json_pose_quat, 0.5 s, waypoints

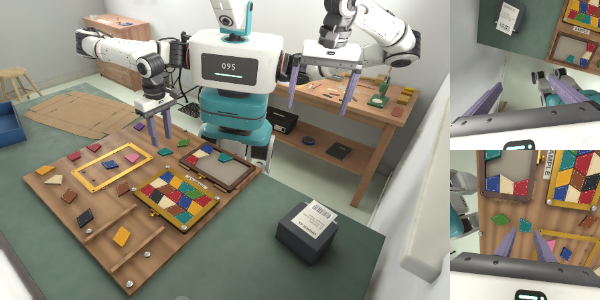R 365 -174 73, 0 0 -100, 92 -40 0, 47. L 330 300 261, 0 0 -100, 0 -100 0, 128. Base. Camera 1022 231 602, -76 -21 -61, -28 96 2
{"right": {"position": [0.365, -0.174, 0.073], "rotation": [0.001, 0.836, 0.548, -0.002], "gripper": 0.047}, "left": {"position": [0.330, 0.300, 0.261], "rotation": [0.000, 1.000, 0.001, 0.000], "gripper": 0.128}, "base": [0.000, 0.000, 0.000]}

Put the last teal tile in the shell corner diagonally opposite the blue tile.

{"right": {"position": [0.366, -0.173, 0.047]}}
